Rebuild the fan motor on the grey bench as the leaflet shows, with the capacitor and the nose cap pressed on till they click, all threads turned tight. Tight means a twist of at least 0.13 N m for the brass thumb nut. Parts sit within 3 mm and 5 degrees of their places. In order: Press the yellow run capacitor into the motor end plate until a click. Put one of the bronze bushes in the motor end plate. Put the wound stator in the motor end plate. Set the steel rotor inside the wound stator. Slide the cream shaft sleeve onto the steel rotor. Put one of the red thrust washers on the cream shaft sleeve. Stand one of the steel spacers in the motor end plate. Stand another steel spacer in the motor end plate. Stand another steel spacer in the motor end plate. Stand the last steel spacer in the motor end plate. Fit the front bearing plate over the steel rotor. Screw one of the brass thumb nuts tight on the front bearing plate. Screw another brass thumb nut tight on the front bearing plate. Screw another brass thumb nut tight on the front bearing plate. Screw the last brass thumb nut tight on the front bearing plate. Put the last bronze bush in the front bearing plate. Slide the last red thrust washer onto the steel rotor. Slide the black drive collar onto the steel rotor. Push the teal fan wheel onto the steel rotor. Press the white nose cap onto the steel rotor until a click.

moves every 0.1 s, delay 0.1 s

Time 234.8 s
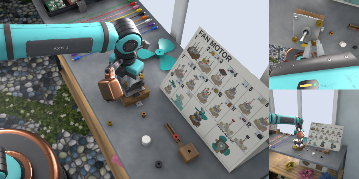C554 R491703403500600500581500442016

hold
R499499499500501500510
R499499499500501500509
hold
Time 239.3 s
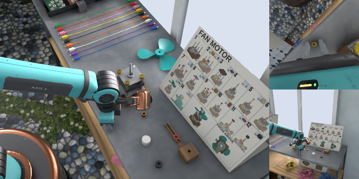C554 R474732377500600500502500600032

hold
hold
hold
hold
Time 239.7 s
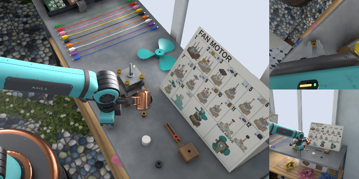C554 R474732377500600500502500600016

hold
R499497500
R499493500500499499500
R500482502500496499500
R501468504500492500500
R502452506500487500500
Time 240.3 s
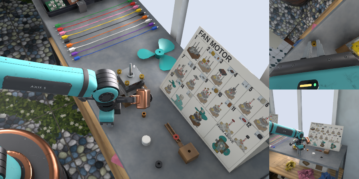C554 R475728377500600500498500600016

R503439508500483500500
R504432510500479500500
R504431511500477500500
R506438513500472501500
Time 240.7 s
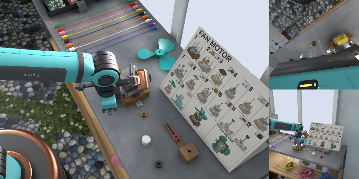C554 R476710380501600500481500598016

R507447516500467500500
R509461520500459500500
R510473523500453500500
R511482525500448501500
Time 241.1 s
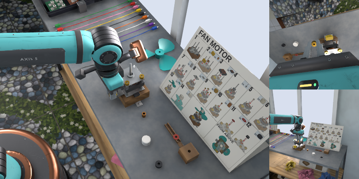C554 R478694385501600500445501583016

R512485526500446501500
R511487527501445501500
R512487527501444500500
R512487527501444500500
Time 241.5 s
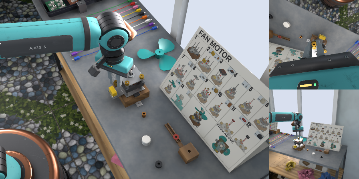C554 R482689394500600500407500537016

R512487527500444500500
R512487526500444500500
R511488527500444500500
R512487526500444500500
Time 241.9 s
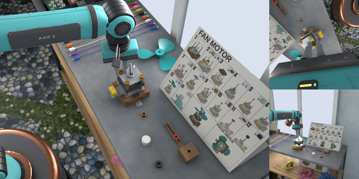C554 R487685404500600500406500466016

R511487527500445500500
R512487527500445500500
R512487527500445500500
R512488526500445500500
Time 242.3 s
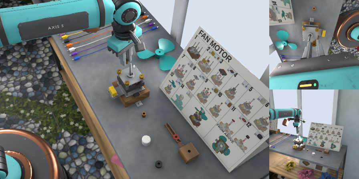C554 R490681412500600500437500422016

R511491526500446500500
R510499523500450500500
R509512521500456500500
R507529516500465500500
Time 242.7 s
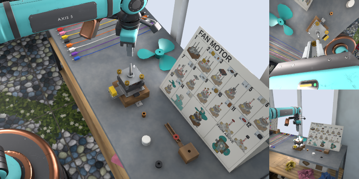C554 R495680421500600500498500400016

R505544511500475500500
R503549507500483500500
R502545504500489499500
R500531502
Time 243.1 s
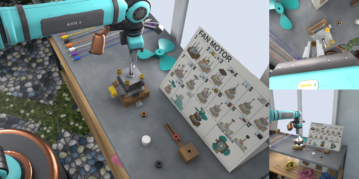C554 R496693424500600500521500402016

R500519501500497499500
hold
hold
hold
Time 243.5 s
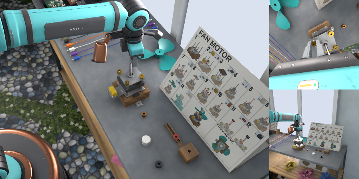C554 R497700425501600500525500403016

hold
R499501499
R499503499
R499505499
R499504499
R499503499500499500500
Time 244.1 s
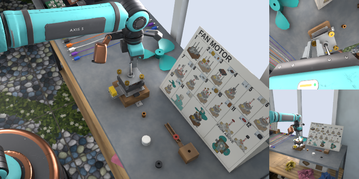C554 R496701425501600500525500403016

hold
hold
hold
hold
R499501500
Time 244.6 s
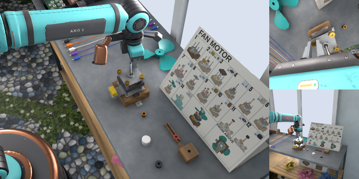C554 R496702424500600500526500403016

R499503500500504500500
R499504500500524500500
R500502499500546500500
R499500499500564500500
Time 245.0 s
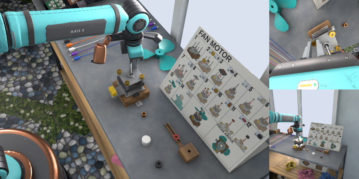C554 R496703425501600500506500400016

R499500499501571501500
R499500499501574500500
R499500499501574500500
R499500499500575500500
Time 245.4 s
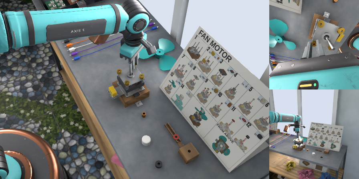C554 R496703425500600500440500420016

R499500499501574500500
R499500499501574500500
R499500499501574500500
R499500499500575500500
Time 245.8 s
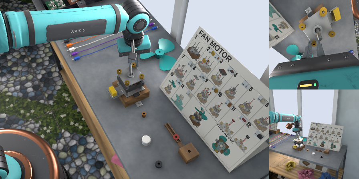C554 R496703425500600500400500491016

R499500499500575500500
R499500499500575499500
R499500499500574499500
R499500499500574499500
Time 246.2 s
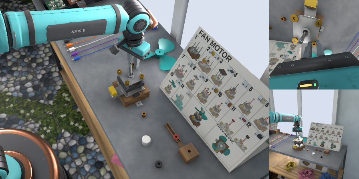C554 R496703425500600500427500568016

R499500499500574500500
R499500499500574500500
R499500499500574500500
R499500499500575500500
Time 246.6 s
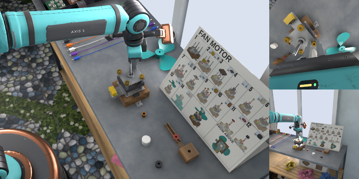C554 R496703425500600500501500600016

R499500499500575500500
R499500499500575500500
R499500499500574500500
R499500499500574501500
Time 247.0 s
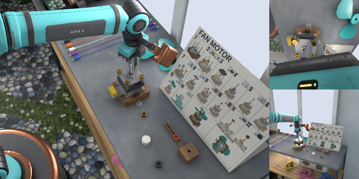C554 R496703425501600501581499558016

R499500499500574501500
R499500499500574501500
R499500499500574501500
R499500499500575501500
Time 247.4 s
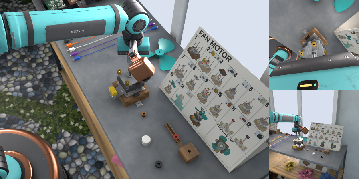C554 R496703425501600500599499489016

R499500499500571501510
R499500499500551501509
R499499500500524501500
R499498500500487500500
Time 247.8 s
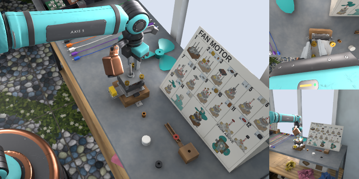C554 R496703424500600500566500425025

R499498500500456500500
R499499499500436500500
R499499499500428500500
R500499499500427500500
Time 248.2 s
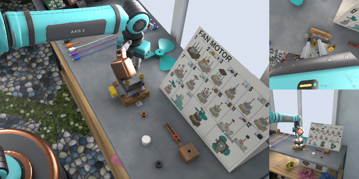C554 R496703425500600500593500462025

R500498499500426500500
R499498499500426500500
R499499499500426499500
R499499499500426499500
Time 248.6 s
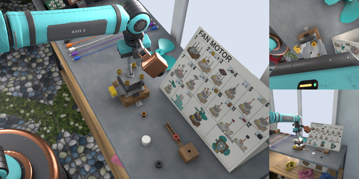C554 R496703425499600500585501553025

R499499499500426499500
R499499499500426500500
R499499499501426500500
R499499499501426500500
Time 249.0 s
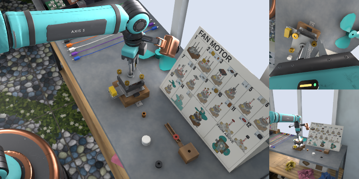C554 R496703425500600499528501596025

R500498499501426500500
R499498500500427500500
R500498500500427500500
R499499500500427500500
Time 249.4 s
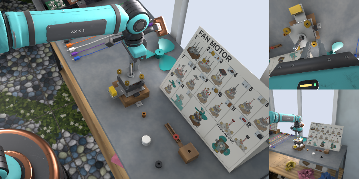C554 R496703425500600500448500585025

R499499499500426500500
R499499499500426500500
R499499499500426501500
R500499499500426501500
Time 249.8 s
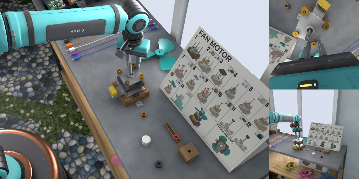C554 R496703425501600500400501508025

R500499499500426501500
R500498499500426500500
R499498499500426500500
R499498499500427500500
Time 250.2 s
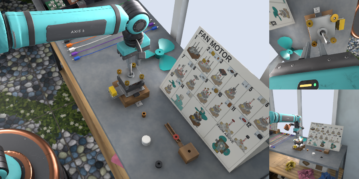C554 R497703425501600500427501431025

R499499499500427501500
R499499499499427500500
R499499500499430500500
R499499500499449500500
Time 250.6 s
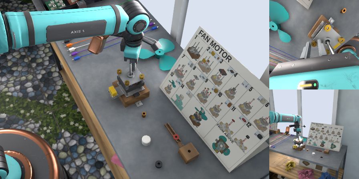C554 R496703424500600500501500400025

hold
R500499499500490500500
R499499499500498500475
hold
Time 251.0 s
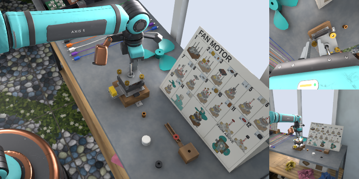C554 R497703425500600500526500403025

hold
hold
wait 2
R499498499500523500500
R499498499500547500500
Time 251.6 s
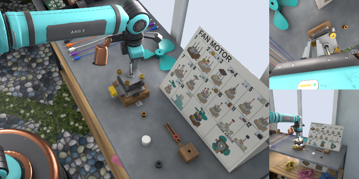C554 R497703425500600500526500403016

R499498499500566500500
R499498499500572500500
R499498499501573500500
R499498499501574500500
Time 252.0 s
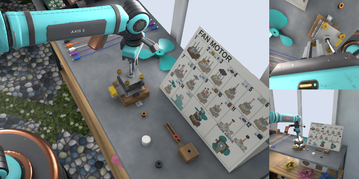C554 R497703425500600500458500409016

R499498499501574500500
R499498500501574500500
R499498500501574500500
R499498500500574500500
